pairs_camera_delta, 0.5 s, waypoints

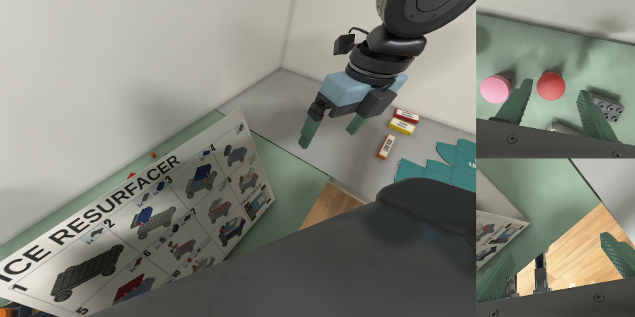R 189 -49 327, 0 60 80, 95 -26 20, 110. L -622 281 307, -10 54 84, 69 -57 45, 58. Base. Camera 476, 0 -60 -80

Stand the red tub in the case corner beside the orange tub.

R: position x=+0 y=+0 z=+0 | L: position x=-4 y=+12 z=+9 rotation rx=+0.0 ry=+0.0 rz=+0.0 grip=-25 | base forward=+0 left=+0 turn_left=+0.0
